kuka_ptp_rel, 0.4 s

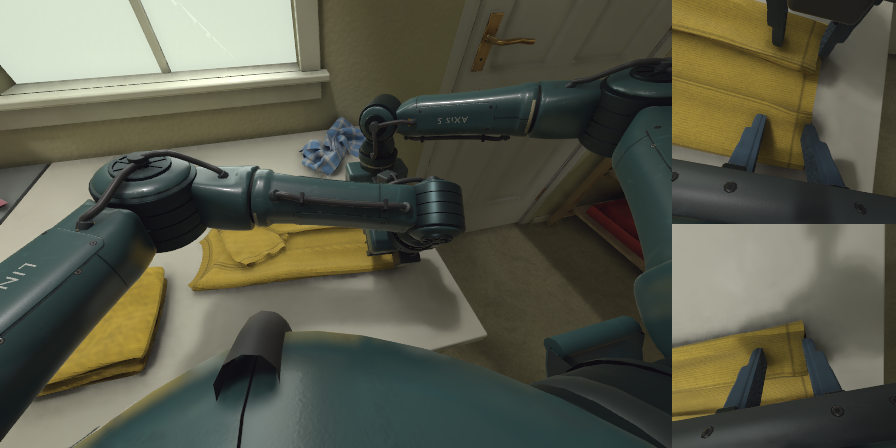R joints 95 40 -107 95 -82 79 58, 467 -188 820, -10 0 -100, -8 -100 1, 38. L joints 84 -18 -97 86 61 -90 100, 369 -180 824, 42 0 -91, -8 -100 -4, 38. Torso joints 304. Base. Head -14 49. Camera 105 -19 1229, 64 -16 -75, -24 -97 0

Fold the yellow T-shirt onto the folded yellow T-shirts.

R: PTP_REL {A1 -0.54, A2 -0.06, A3 -0.19, A4 -0.09, A5 -0.38, A6 -0.49, A7 0.02}
L: PTP_REL {A1 -0.51, A2 -0.13, A3 -0.48, A4 -0.73, A5 -0.39, A6 0.58, A7 -0.30}
